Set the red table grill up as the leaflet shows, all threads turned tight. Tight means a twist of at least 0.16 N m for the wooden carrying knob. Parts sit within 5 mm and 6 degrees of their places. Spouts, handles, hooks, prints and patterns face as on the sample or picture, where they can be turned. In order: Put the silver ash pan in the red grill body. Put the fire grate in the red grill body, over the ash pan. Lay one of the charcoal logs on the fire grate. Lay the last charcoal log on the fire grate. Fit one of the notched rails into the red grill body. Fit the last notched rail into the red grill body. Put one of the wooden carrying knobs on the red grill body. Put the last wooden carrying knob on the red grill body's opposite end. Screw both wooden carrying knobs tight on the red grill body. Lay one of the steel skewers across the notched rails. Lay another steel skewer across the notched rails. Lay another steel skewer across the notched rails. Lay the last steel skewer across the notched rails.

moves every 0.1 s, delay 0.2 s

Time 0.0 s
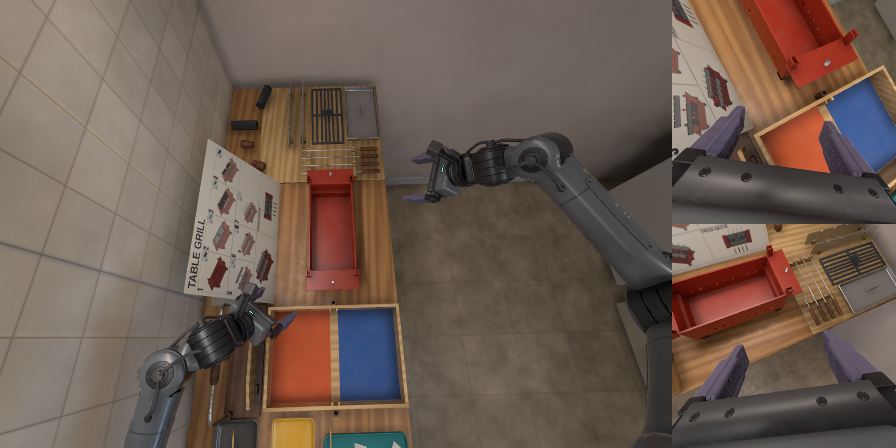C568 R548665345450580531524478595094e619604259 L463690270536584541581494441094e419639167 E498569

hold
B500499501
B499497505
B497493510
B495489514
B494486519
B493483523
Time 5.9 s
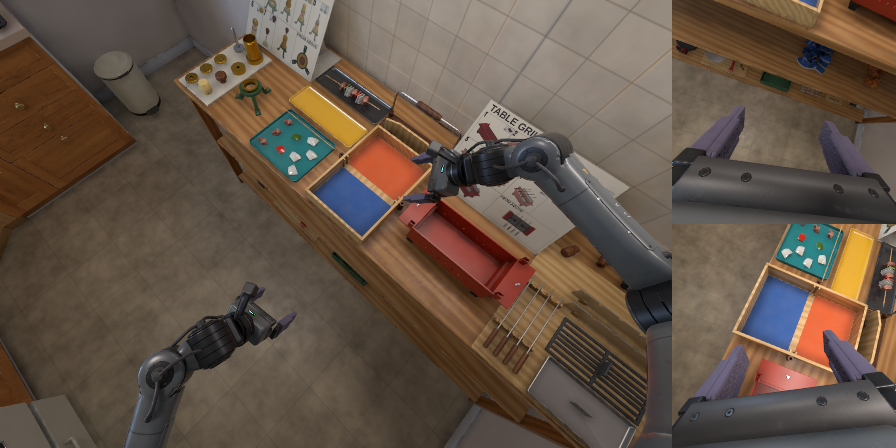C569 R548662346449581531523478595094e619601260 L463688271536584541581494442094e419637167 E498569

hold
hold
hold
R508503490499501500460
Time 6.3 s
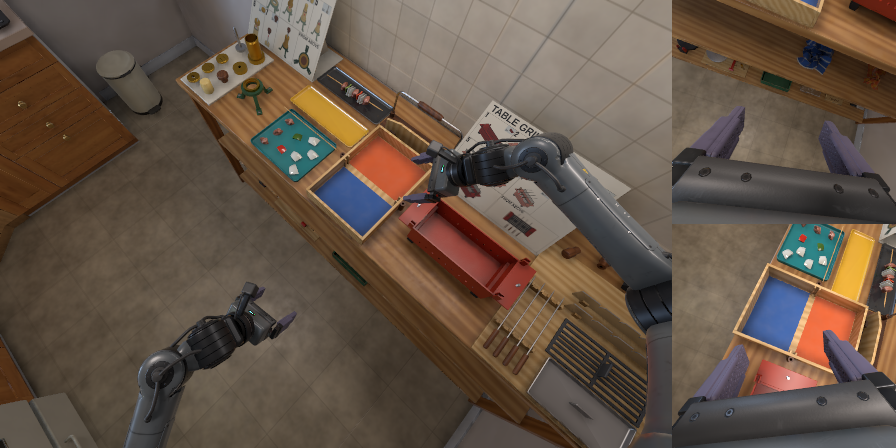C569 R548662346449580531524478595094e619601260 L463688271536584541581494442094e419637168 E498569

R518507479498502499460
R526510469498504498460
R529511464498504499500
R532513462497504499500
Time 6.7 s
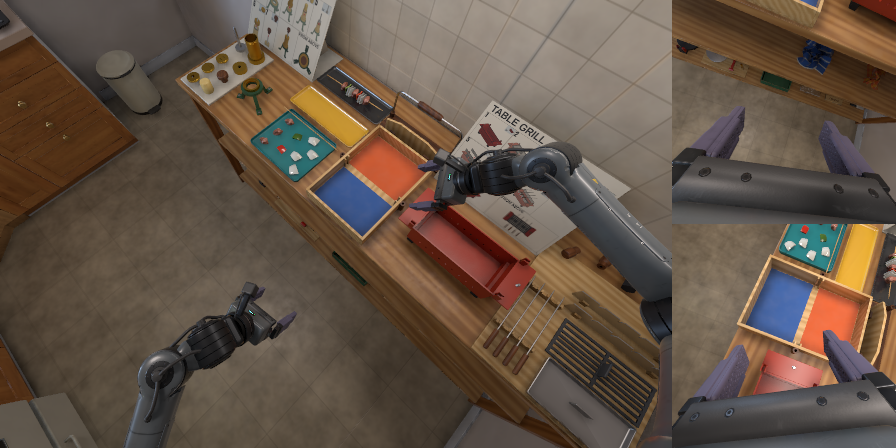C569 R555665338452582531527480594094e626600252 L463688271536584541581494442094e419637168 E498569

R532513462497504498500
R532513461497504498500
R532513461497505499460
R532512462497505499460
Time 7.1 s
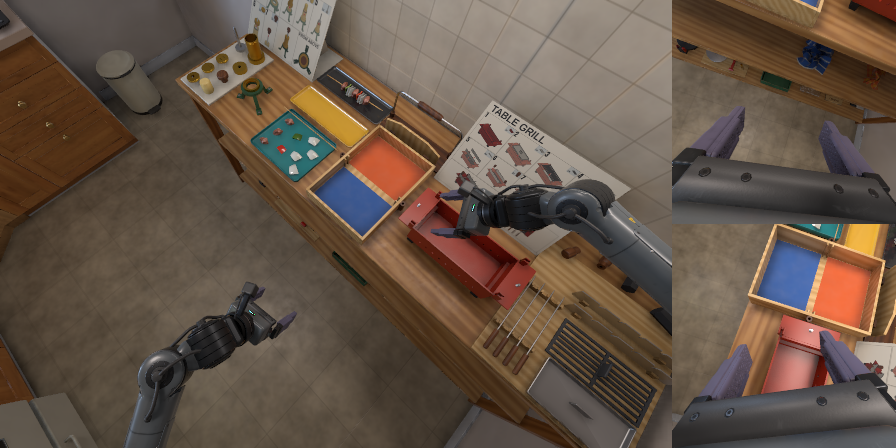C569 R569671320456584531532483593071e637594237 L463688271536584541581494442094e419637168 E498569

R531512462497504498473
R532513462497504498500
R532513461497504499500
R532513461497504499500
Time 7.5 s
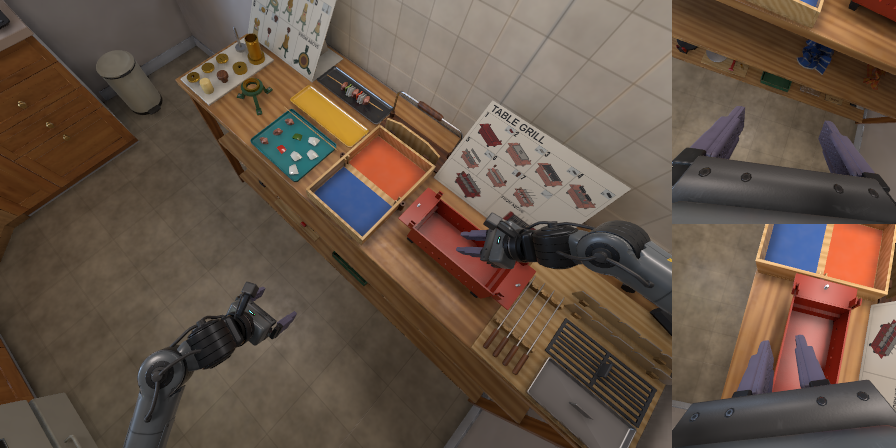C569 R584676303460587530538486591030e644582224 L463688271536584541581494441094e419637168 E498569

R532512462497504498500
R532513461497505498500
R532513461497505498500
R532512461497504499500
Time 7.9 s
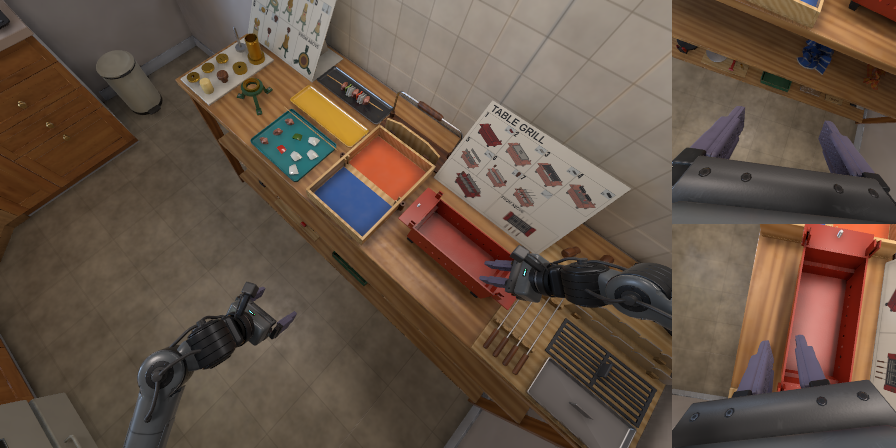C569 R598682286465589528544489589030e647568217 L463688271536584541581494441094e419637168 E498569

R532512462497504499500
R532513462497504498500
R532513461497504498500
R532512461497505498500
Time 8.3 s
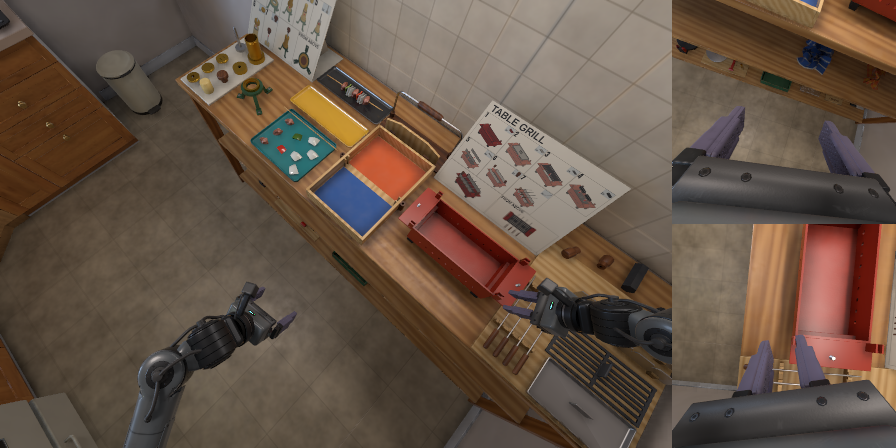C569 R612687268468591526550492586030e647558214 L463688271536584541581494442094e419637168 E498569

R532512461497505498500
R532513461497504498500
R532513461497504498500
R532512461497505498500
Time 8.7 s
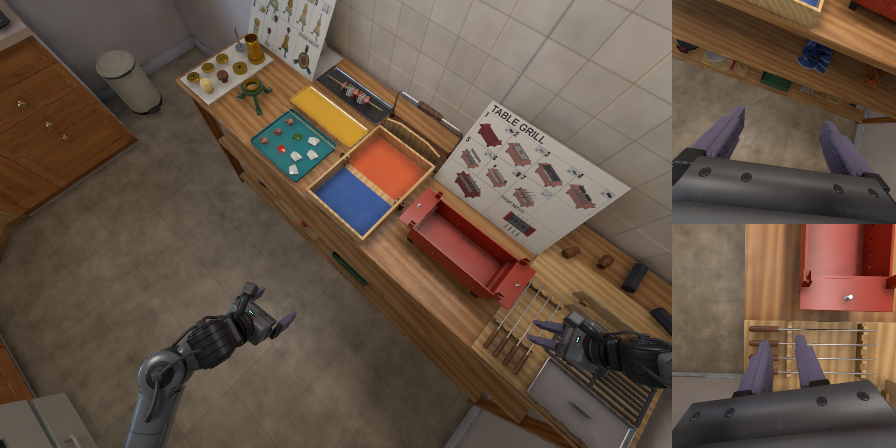C569 R627693251473593524555495583030e647554213 L463688271536584541581494442094e419637168 E498569

R532512462497505499500
R531513462497504499500
R531513461497504498500
R532513461497504498500
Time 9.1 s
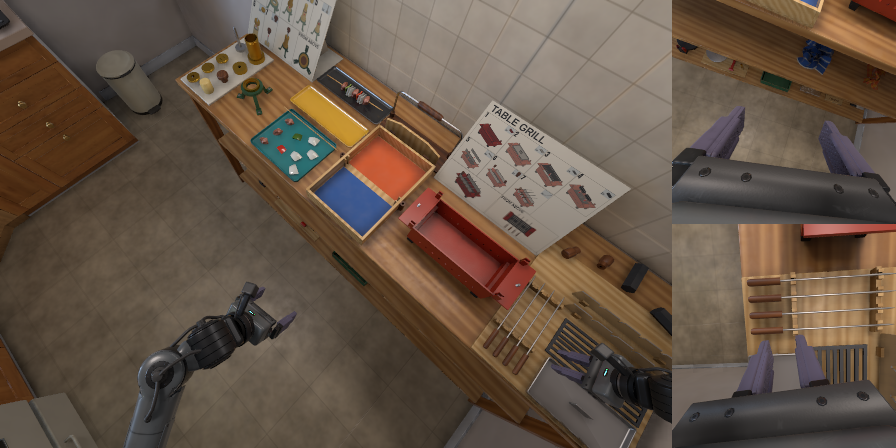C569 R641698233476595521561497579030e647557213 L463688271536584541581494442094e419637168 E498569

R532512461497505498500
R531512462497505498500
R530512463497504498500
R524509470498503498500
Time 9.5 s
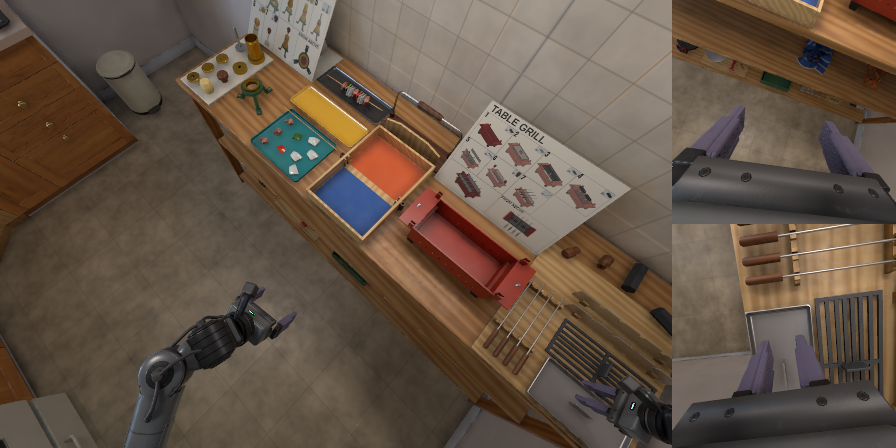C569 R655704216480596519566499575030e647564211 L463688271536584541581494442094e419637168 E498569

R517506480498502499500
R508503490
hold
R500501500
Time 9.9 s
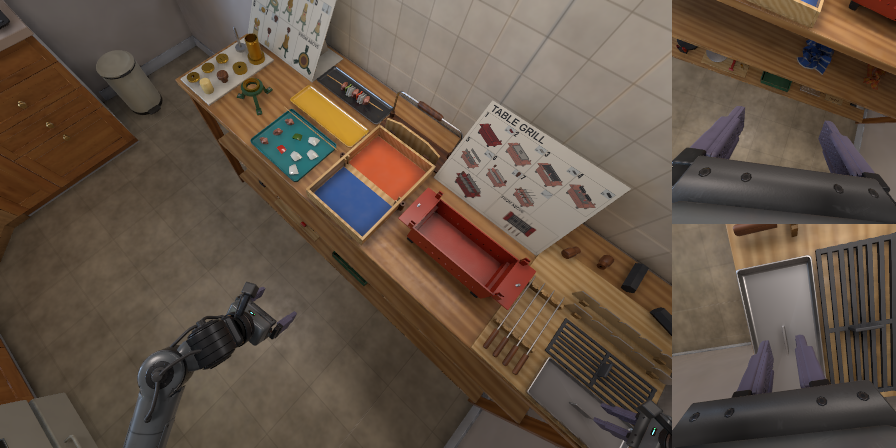C569 R663707206482597516569500573030e647569210 L463688271536584541581494442094e419637168 E498569

hold
R500502501
R500510501
R499520501
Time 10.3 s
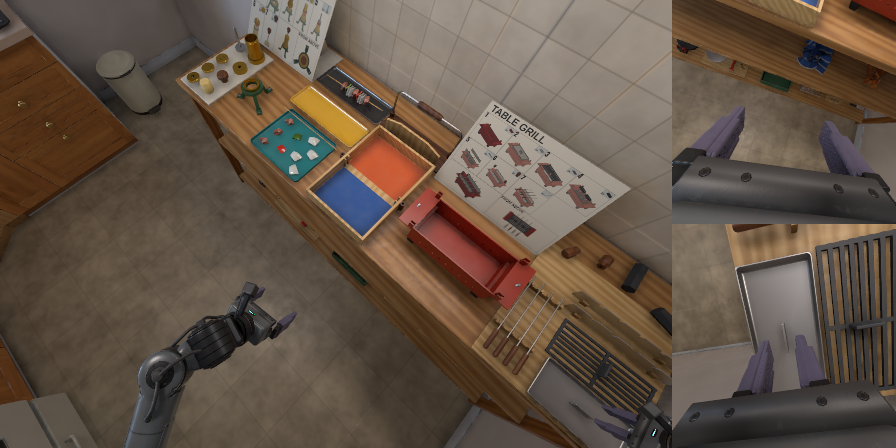C569 R663707206482597516569500573030e647570210 L463688271536584541581494442094e419637168 E498569

R498526501
R499526501501500499500
R500520501
R500515500
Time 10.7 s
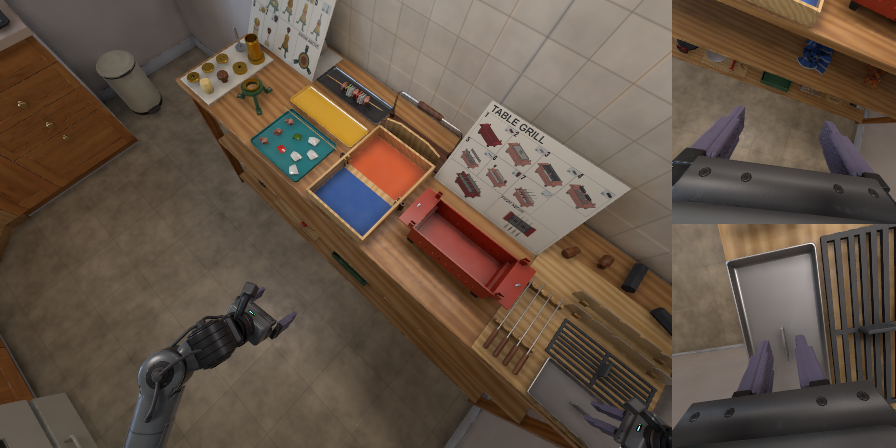C569 R663718207482597517569500573030e646580208 L463688271536584541581494442094e419637168 E498569

R500512500
R500511500500501500470
R500507500
R500503500
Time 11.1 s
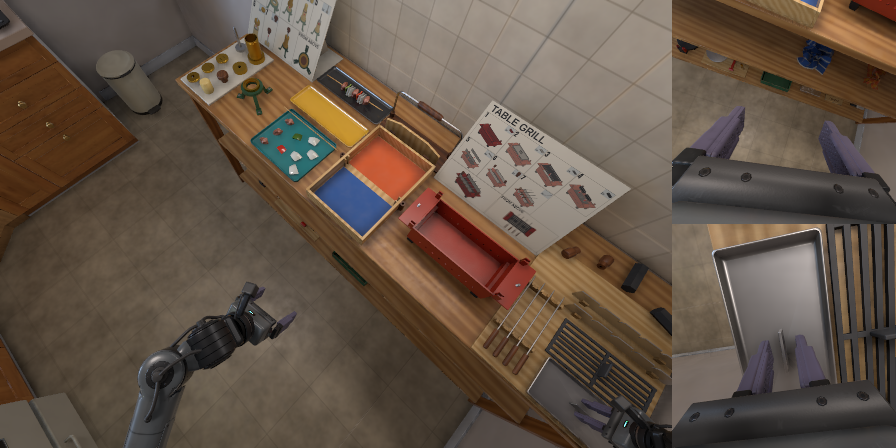C569 R663724207483597517569499572030e644586207 L463688271536584541581494442094e419637168 E498569

hold
hold
hold
hold
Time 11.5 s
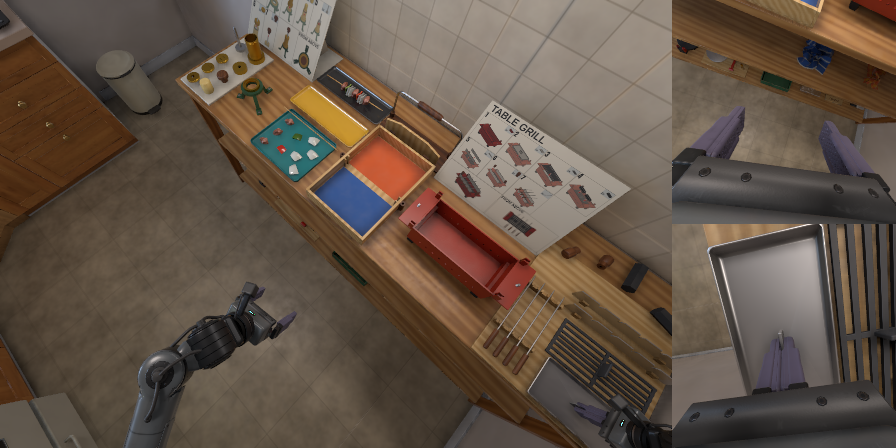C569 R663724207483597517569500572004e644587207 L463688271536584541581494442094e419637168 E498569

hold
R500486500
R500470500
R503456500
R501449501
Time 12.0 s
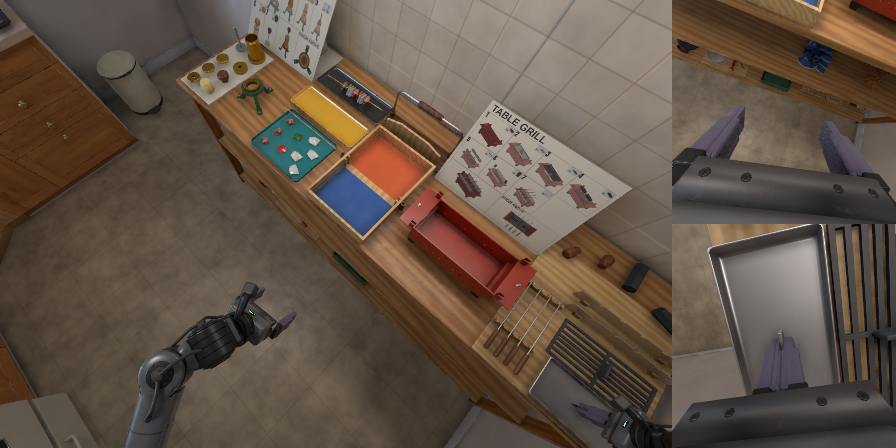C569 R662718207483597517569499572004e646580208 L463688271536584541581494442094e419637168 E498569

R495448507
R488453516
R480465528e497457505
R473478537e496468503
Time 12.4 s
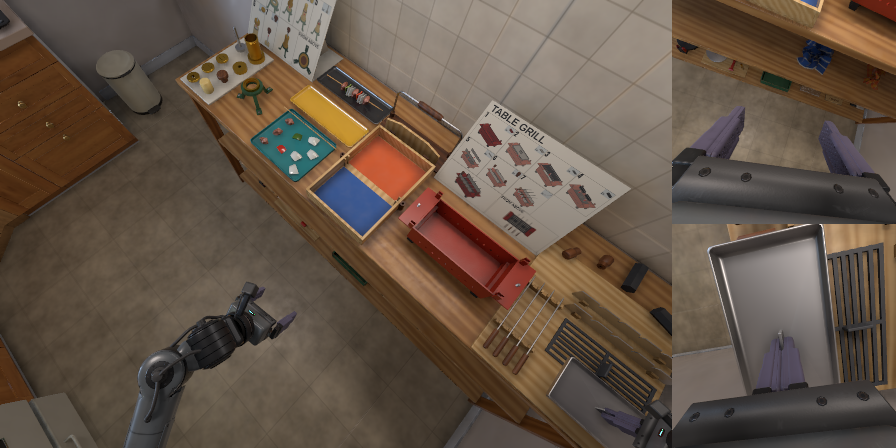C569 R660699210483597517569499573004e646560212 L462690270536584541581494442094e418639166 E498569

R470488541e497481501
R469493542e498489501
R469494543
R469494543
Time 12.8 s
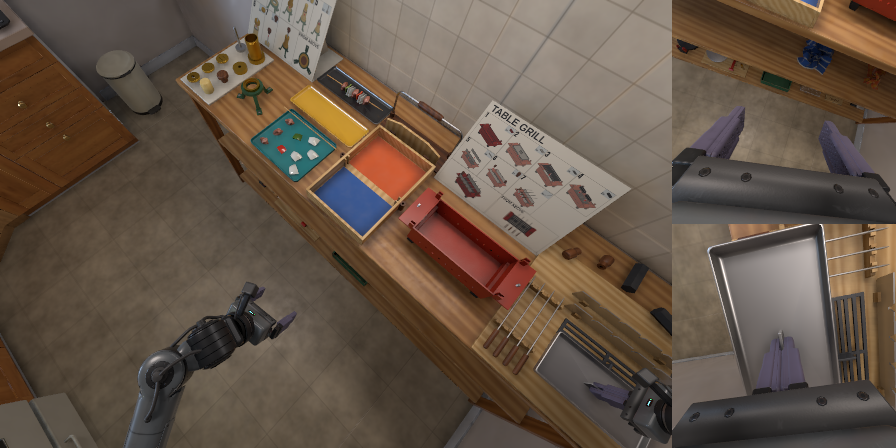C569 R647690228483597517569499572004e646547213 L463688271536584541581494442094e419637168 E498569

R469493543
R469493544
R469494543
R469494543
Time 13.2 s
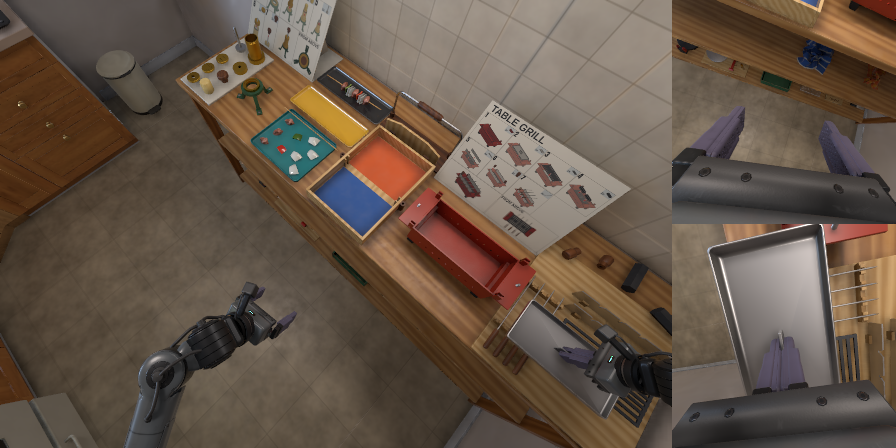C569 R633688247483597517569499572004e645547214 L463688271536584541581494442094e419637168 E498569

R469494543
R468494543
R469494543
R469494543
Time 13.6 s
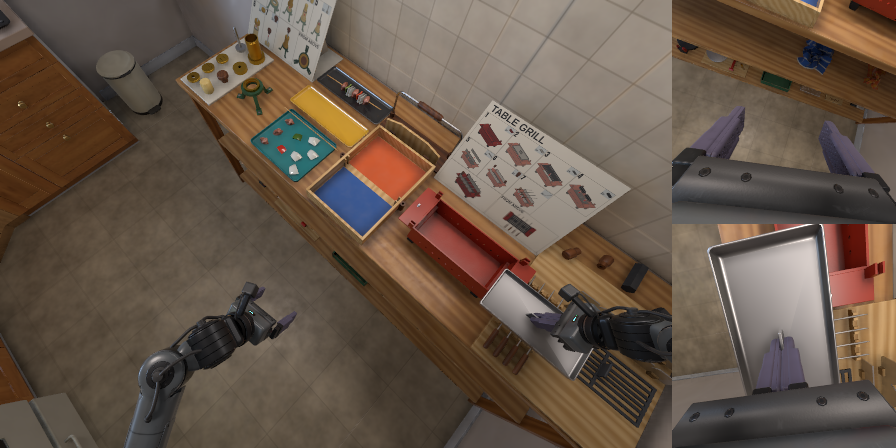C569 R619686266483597517569499572004e647555215 L463688271536584541581494442094e419637168 E498569

R469494543
R470494542500501500500
R472498539
R476505532
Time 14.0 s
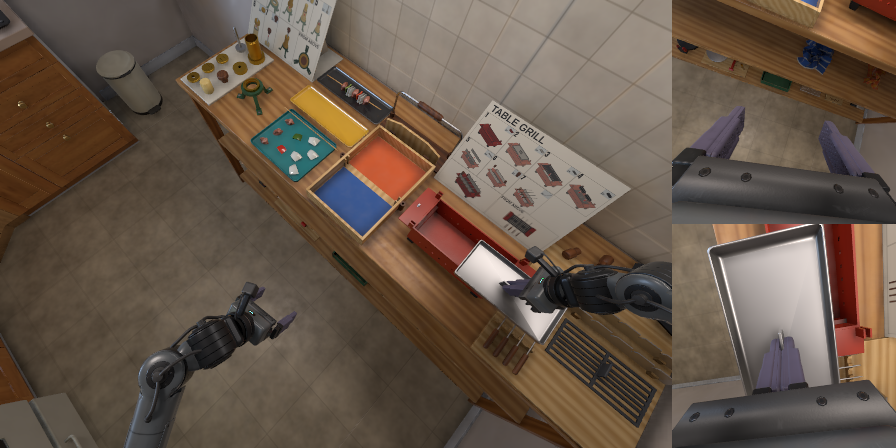C569 R605683285483597517570500572004e646573219 L463688271536584541581494442094e419637168 E498569

R485513519
R495517509
R499512502
hold
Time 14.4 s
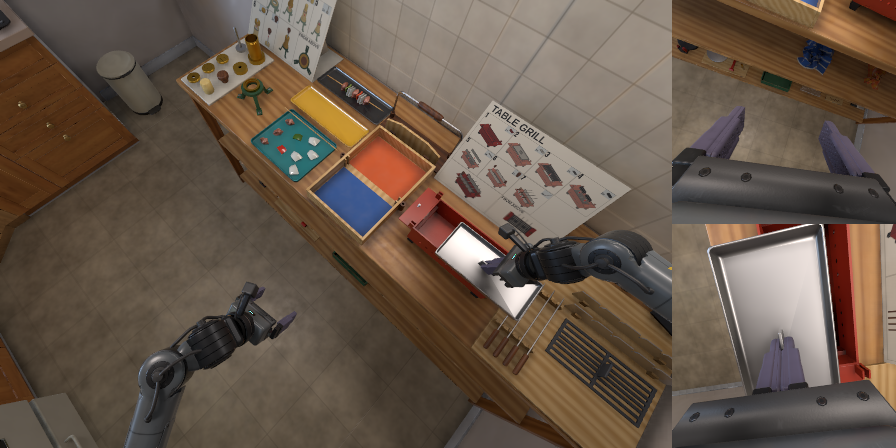C569 R598688295483597517570500572004e642589224 L463688271536584541581494442094e419637168 E498569

R501499500
hold
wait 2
R499499512
R497499525
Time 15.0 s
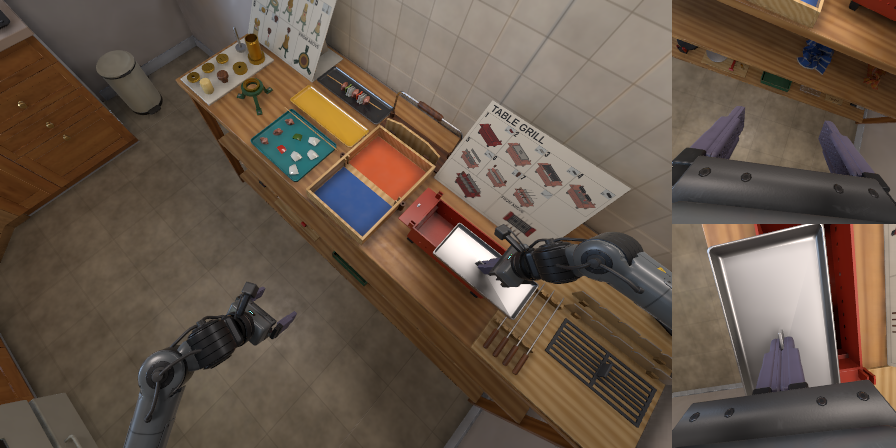C569 R598690295483597517570500572004e642589224 L463688271536584541581494442094e419637168 E498569

R494499537
R494500542
R494506537
R496513526500500500500
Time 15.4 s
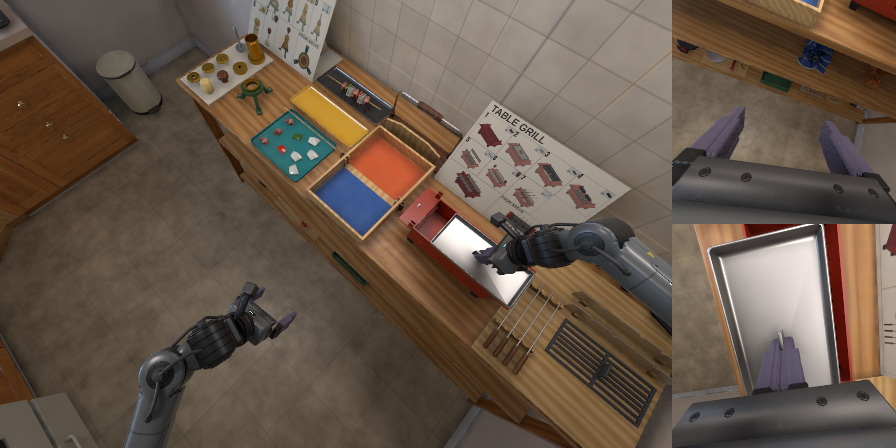C569 R597690307483597517570500572004e636599234 L463688271536584541581494442094e419637168 E498569

R498522512
R500527504
R501529500
R501528500
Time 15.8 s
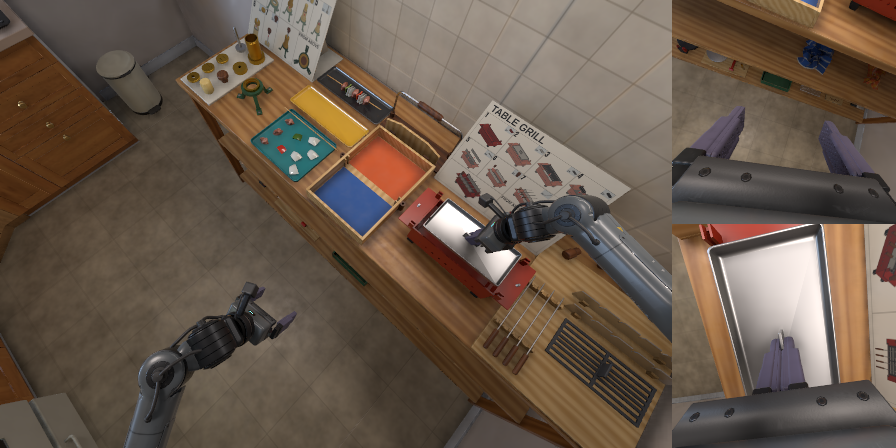C569 R595697317483597517570500572004e629606240 L463688271536584541581494442094e419637168 E498569

R500527500
R500527500
R500522500
R501515500
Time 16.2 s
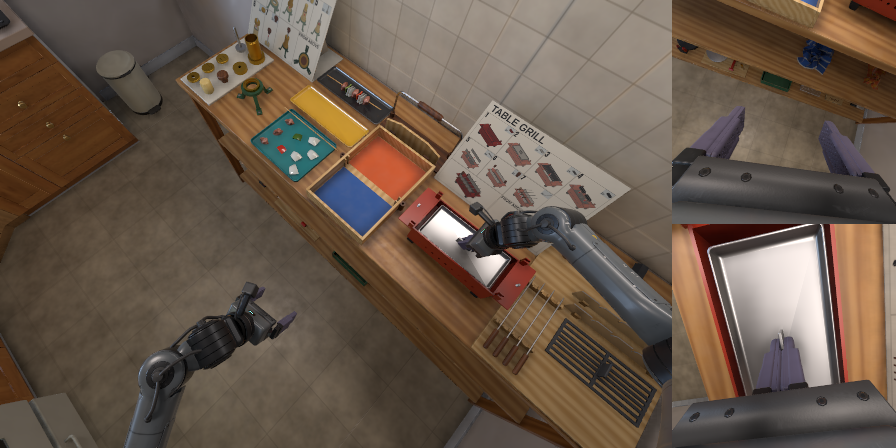C569 R595711317483597517570500572004e625611241 L463688271536584541581494442094e419637168 E498569

R501512499
R501512500500500500522
hold
R500500501
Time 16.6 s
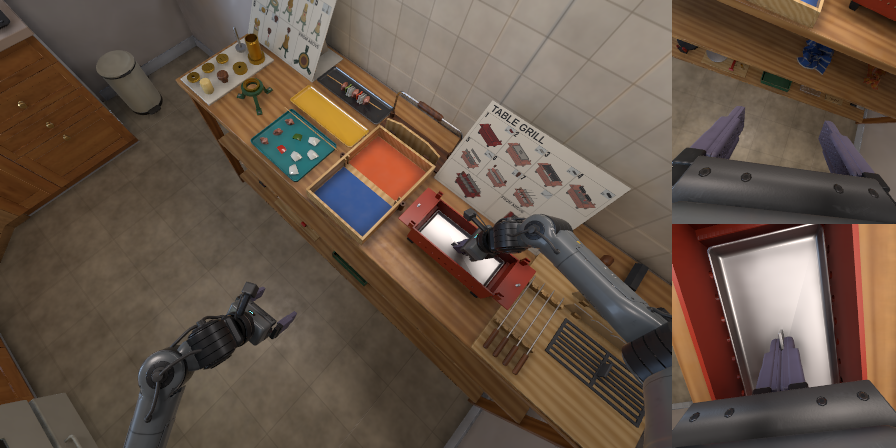C569 R595718317483597517570500572004e622614243 L463688271536584541581494442094e419637168 E498569

hold
hold
hold
hold
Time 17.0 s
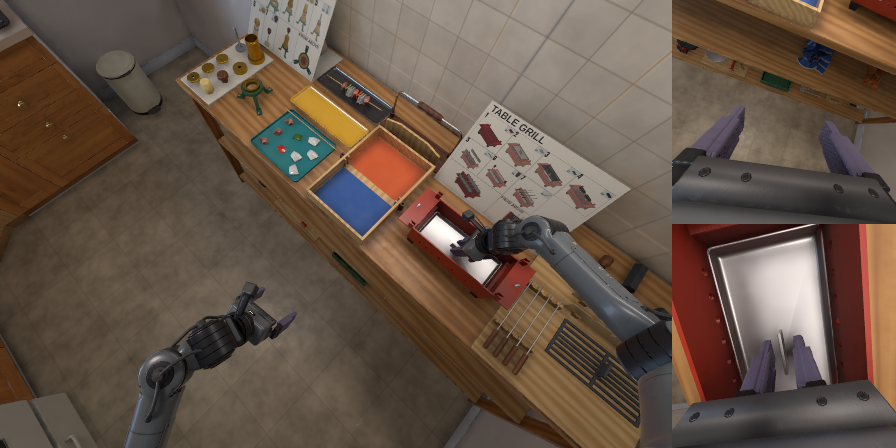C569 R595719317483597517570500572026e622614243 L463688271536584541581494442094e419637168 E498569

hold
R500486499
R500471500500500500504
R501461501500501500500
R500456500500503500500
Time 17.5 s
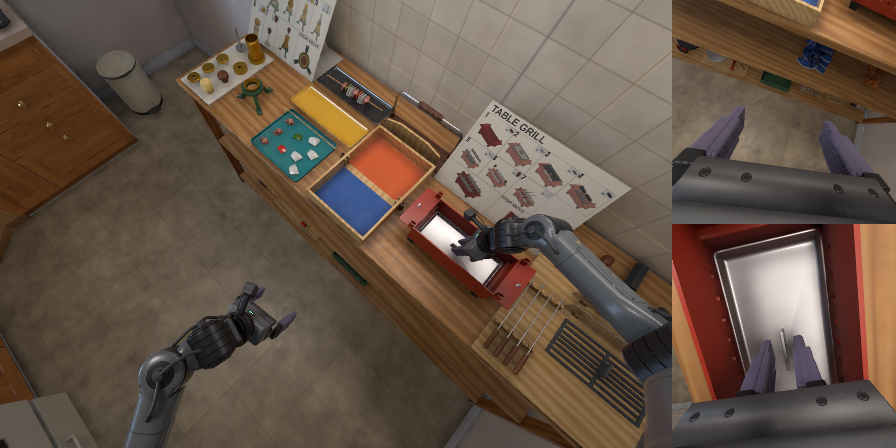C569 R595713317483597517570500572026e625611241 L463688271536584541581494442094e419637168 E498569

R502456498500508499500
R506461495500512498500
R515475486500514498500
R525489476500515499500
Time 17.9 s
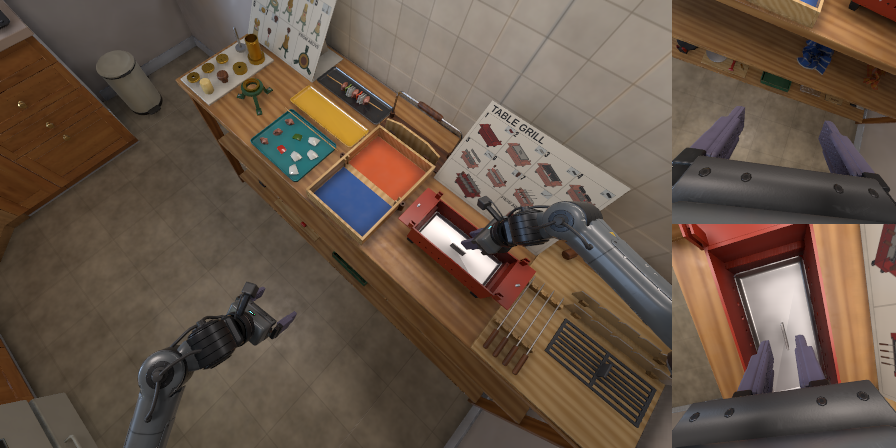C569 R597694316487597519578498563030e632603238 L463688271536584541581494442094e419637168 E498569

R533499469501516499500
R537502467502516499500
R538503465502516499500
R539503464502516498500
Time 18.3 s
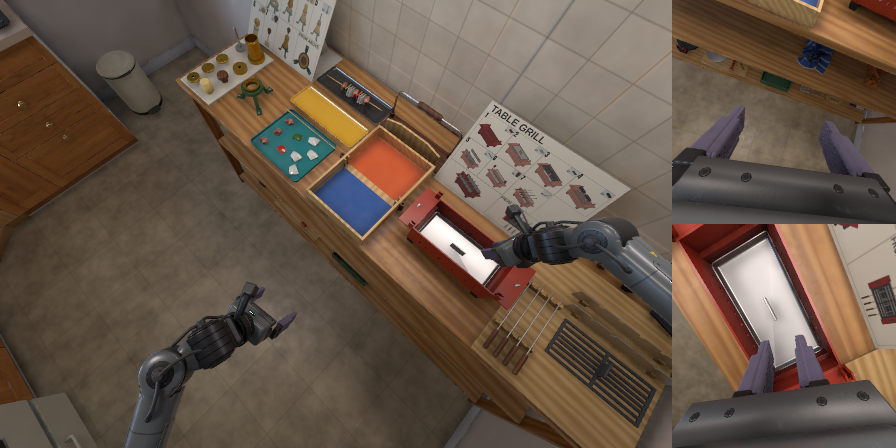C569 R610692303494597523590495542030e641591225 L463688271536584541581494442094e419637168 E498569

R539504464502516498500
R539504464503516499500
R538503465503516499500
R538503465503516499500
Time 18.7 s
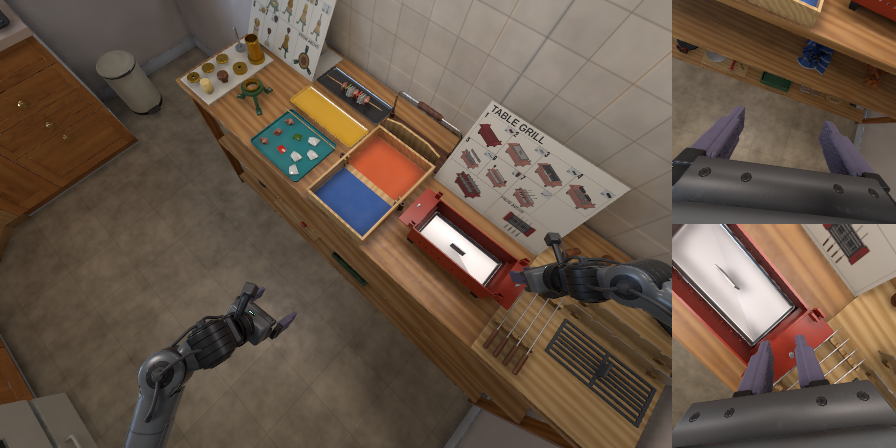C569 R628693287503596527598492518030e646574217 L463688271536584541581494441094e419637168 E498569

R538504464503516499500
R539503464504516499500
R538503465505516500500
R538503465505516500500
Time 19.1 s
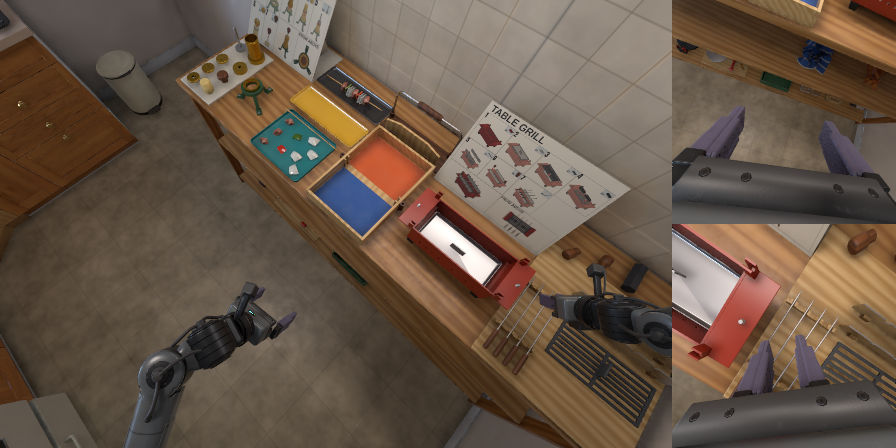C569 R645695271511595530599490493030e647561216 L463688271536584541581494441094e419637168 E498569

R538503465505515499500
R538503465505515499500
R538503464505516500500
R539503464505516500500
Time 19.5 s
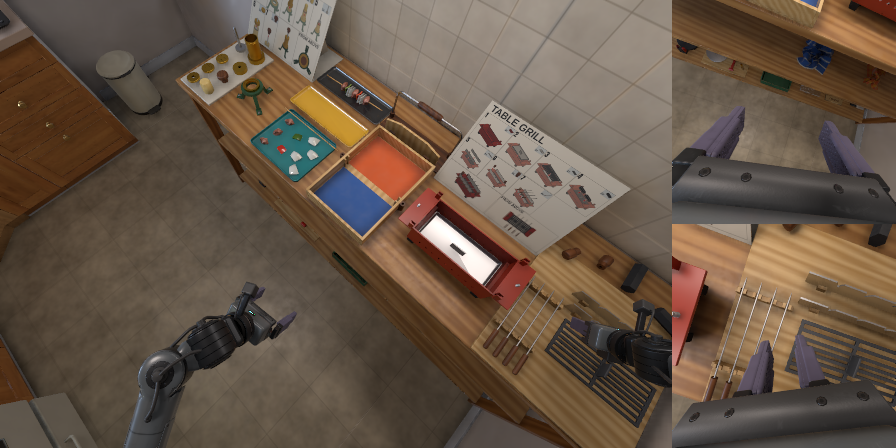C569 R662696255519592534595492468030e647557216 L463688271536584541581494442094e419637168 E498569

R538503464505515500500
R536504465506515500500
R534508468506515499500
R529512473505514499500
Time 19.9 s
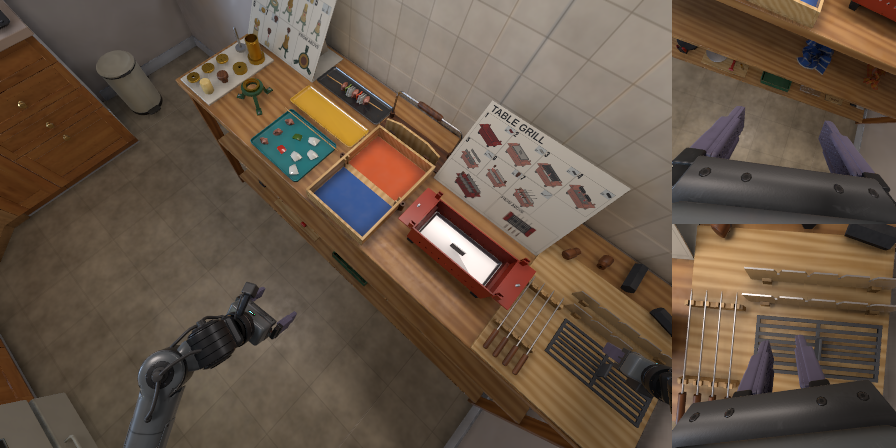C569 R679697239527589536584496446030e647560214 L463688271536584541581494442094e419637168 E498569

R518517483504512500500
R507519494504509500500
R502513499
hold
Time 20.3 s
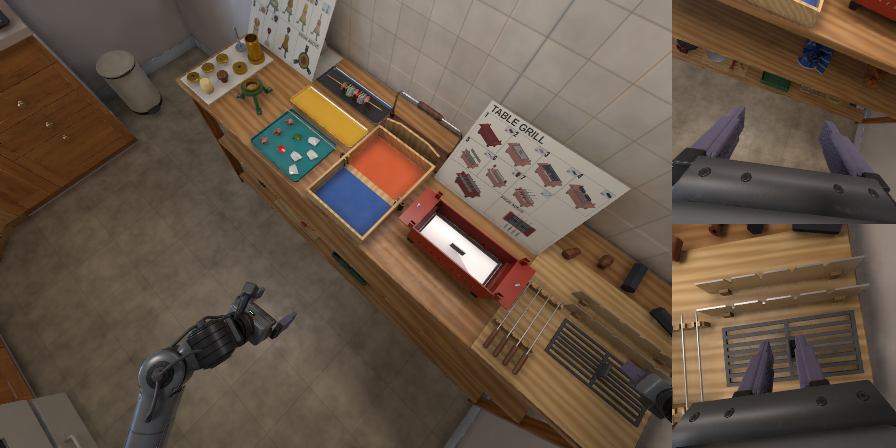C569 R687706231534587536573500432030e646572211 L462690270536584541581494442094e418639166 E498569

hold
R499500500
hold
R500500500500501500500
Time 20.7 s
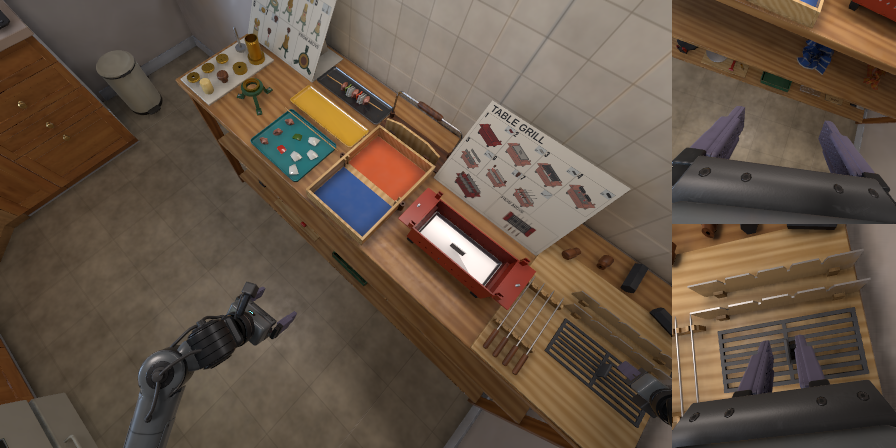C569 R688705231535587536572500431030e647571211 L463688271536584541581494442094e419637168 E498569

R500506500
R499516500
R499524500
R499526500
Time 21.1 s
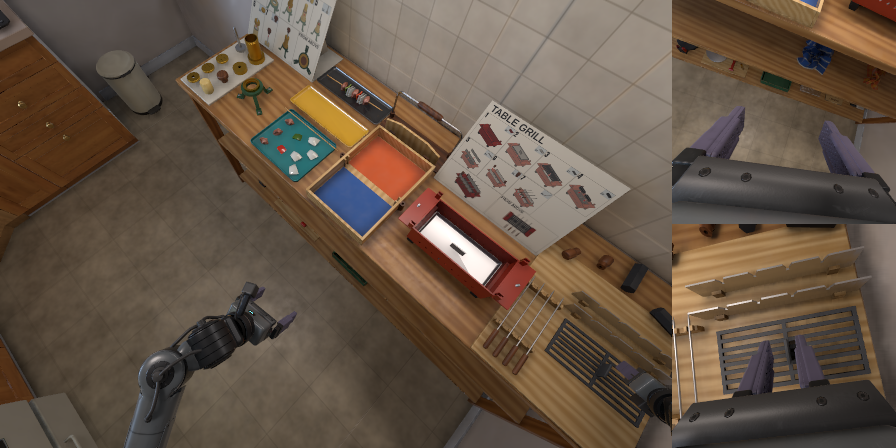C569 R688709231535587536572500430030e646575210 L463688271536584541581494442094e419637168 E498569

R499523500
R499518499
R500514500
R500512500
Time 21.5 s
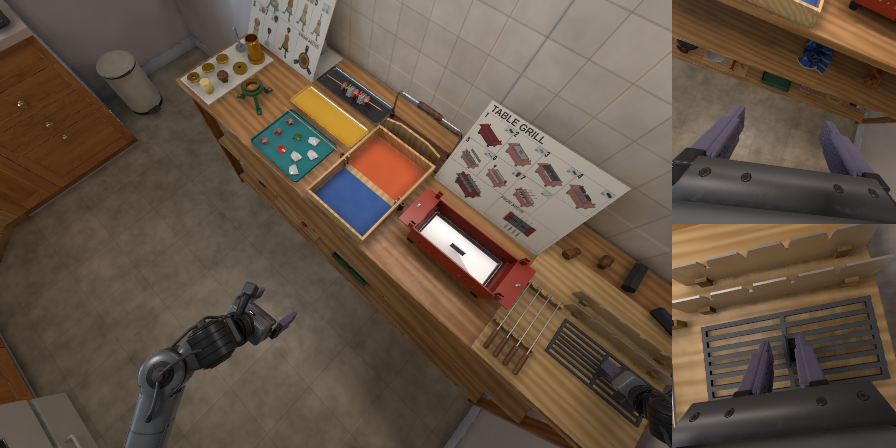C569 R687719231535587536572500430030e644585207 L463688271536584541581494442094e419637168 E498569

R500509500500500500470
R501505500
hold
R500500500
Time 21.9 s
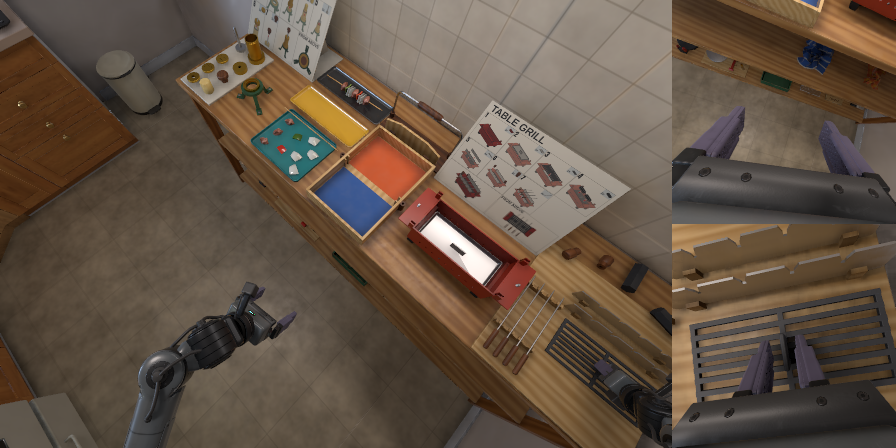C569 R687723231535587536572500430030e643590207 L463688271536584541581494442094e419637168 E498569

hold
hold
hold
hold
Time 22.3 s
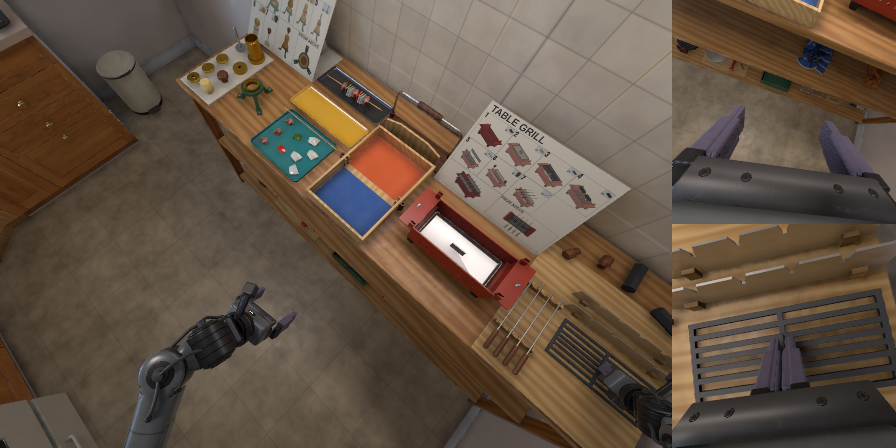C569 R687723231535587536572500431006e643590207 L463688271536584541581494442094e419637168 E498569

R500487500
R500472500
R504457501
R503447501
R500444501
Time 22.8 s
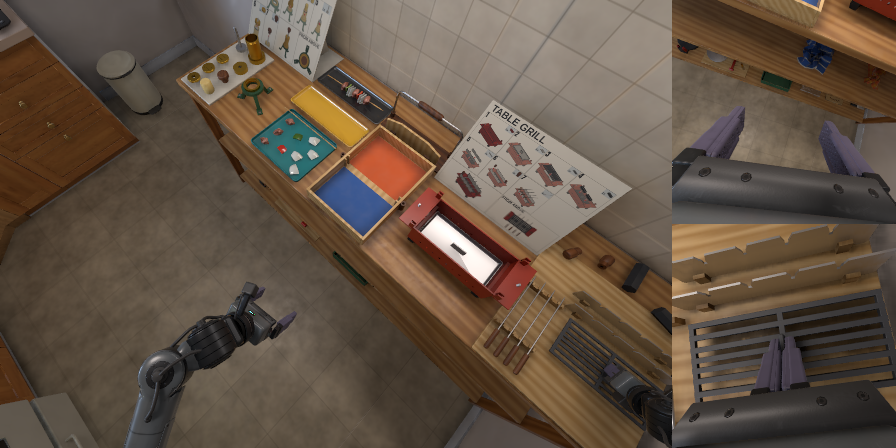C569 R687713231534587536572500430006e646579209 L463688271536584541581494442094e419637168 E498569

R499446504
R492451511
R484456519
R474469527
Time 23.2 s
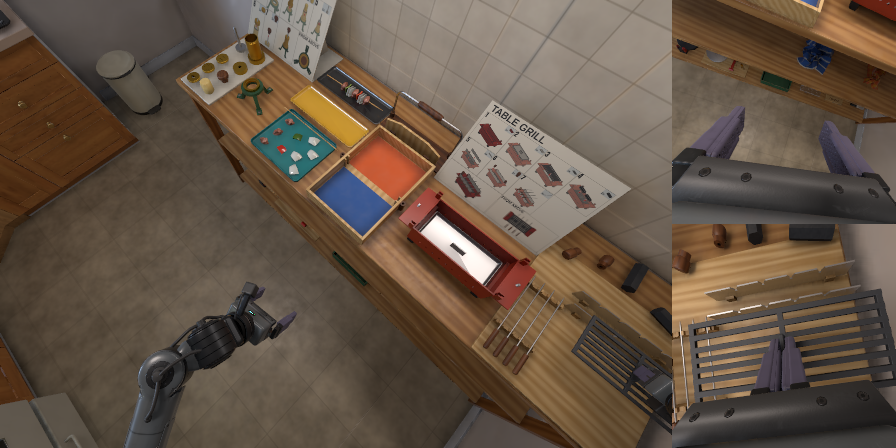C569 R685691233535587536572500430006e647556216 L463688271536584541581494442094e419637168 E498569

R468482532
R464492535
R464497535
R464499536
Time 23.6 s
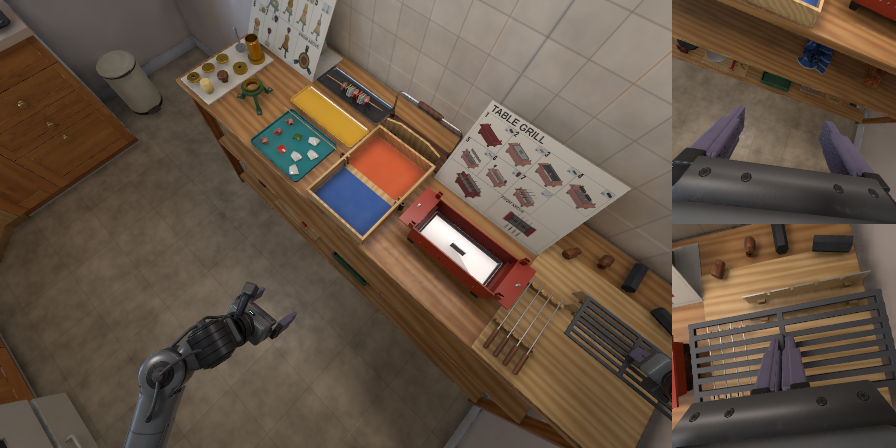C569 R671682246535587535572500430006e645545219 L463688271536584541581494442094e419637168 E498569

R464500536
R464500536
R463499535
R463499535
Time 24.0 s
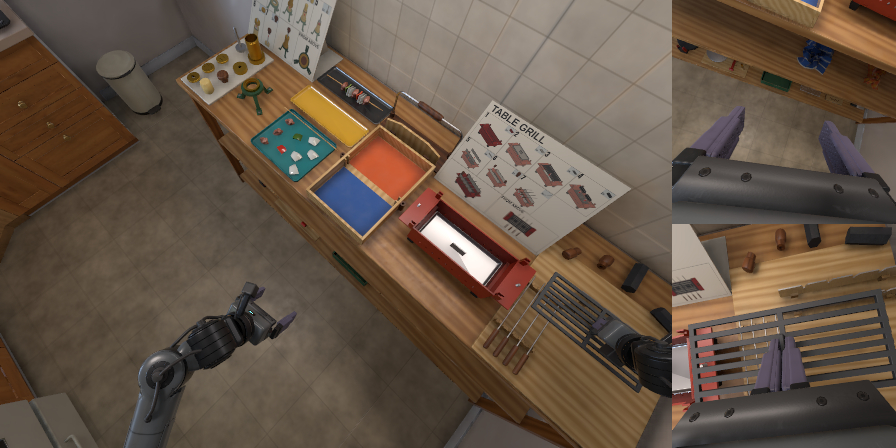C569 R655683262535587535572499430006e645549218 L463688271536584541581494442094e419637168 E498569

R464500535
R463500536
R463500536
R463500535
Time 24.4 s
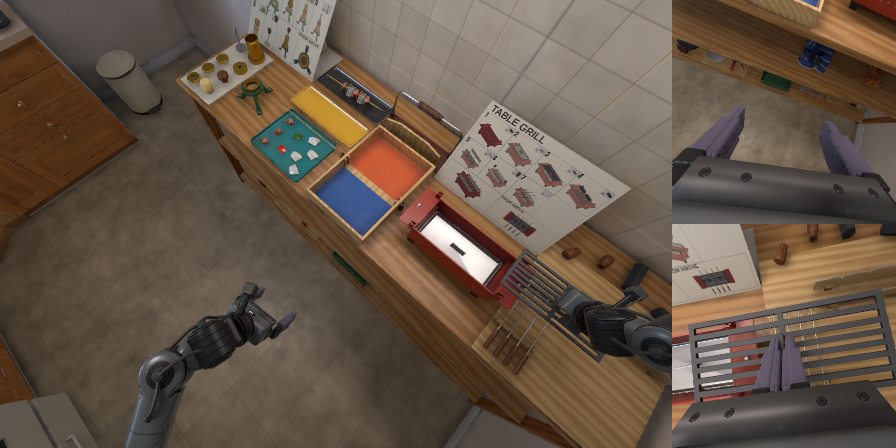C569 R638684277535587535572499430006e647561217 L463688271536584541581494442094e419637168 E498569

R463500535
R464500535
R463499536e484553516
R463499535501500500500e479550522
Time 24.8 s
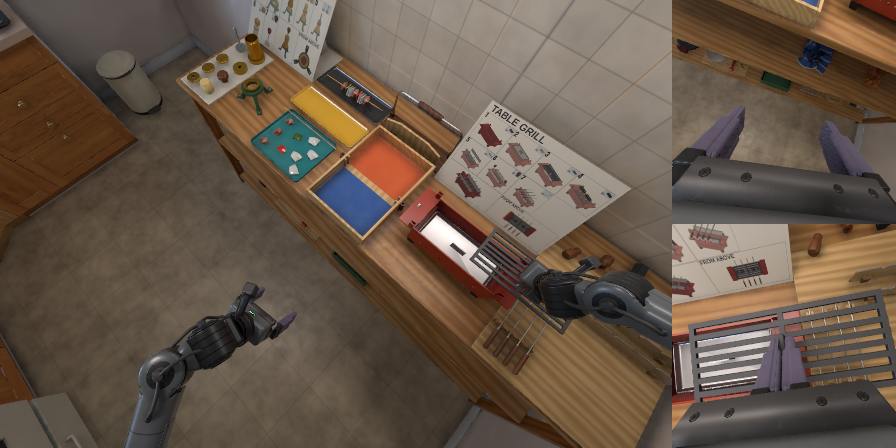C569 R622685293535587536572500430006e644584219 L463688271536584541581494442094e419637168 E498569

R463500536
R464500535
R465500533
R472499526
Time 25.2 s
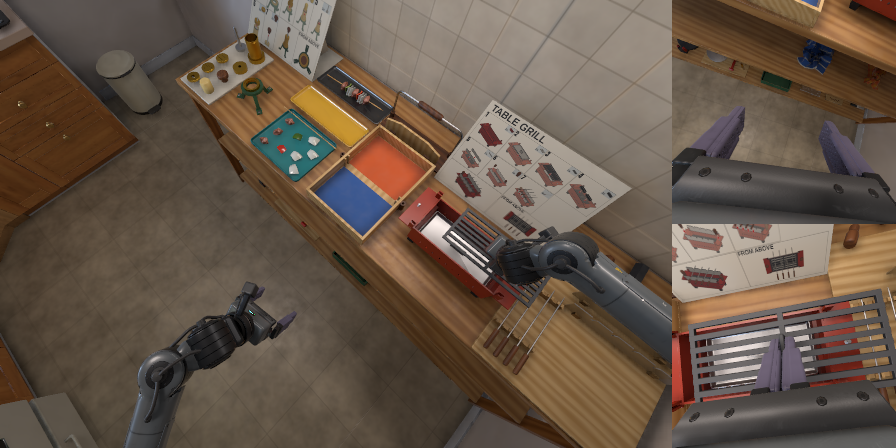C569 R606685309535587536572500430006e633606230 L463688271536584541581494442094e419637168 E498569

R481499518
R491498509501500500500
hold
hold
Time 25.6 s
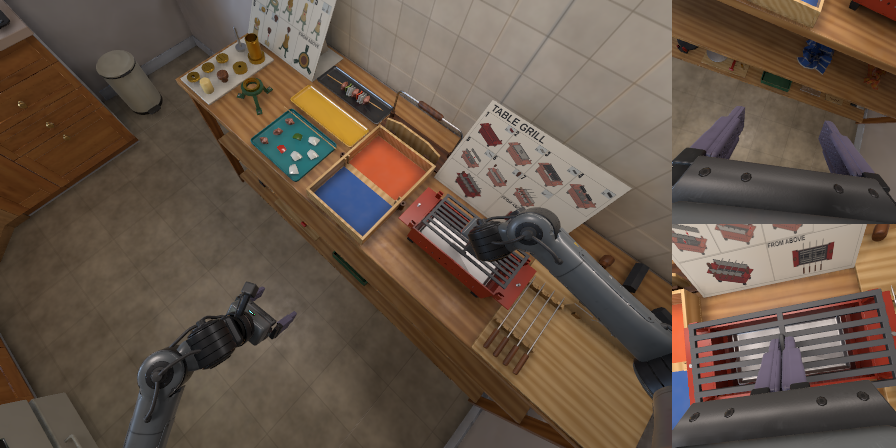C569 R596686317535586536572500430006e625614237 L463688271536584541581494442094e419637168 E498569

hold
R500508500
R501518500
R501524499
